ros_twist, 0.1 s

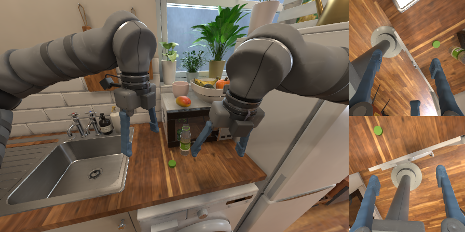R 378 -86 285, 18 6 -98, 15 -99 -3, 124. L 378 143 311, 1 5 -100, 92 -38 -1, 107. Camera 110 11 544, 87 11 -48, 12 -99 0

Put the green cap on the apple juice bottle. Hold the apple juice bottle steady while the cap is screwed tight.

right_twist: {linear: {x: 0.096, y: 0.018, z: -0.112}, angular: {x: 0.10, y: -0.43, z: 0.12}}
right_gripper: {position: 0.124}
left_twist: {linear: {x: 0.124, y: -0.014, z: -0.108}, angular: {x: 0.12, y: -0.03, z: 2.08}}
left_gripper: {position: 0.103}
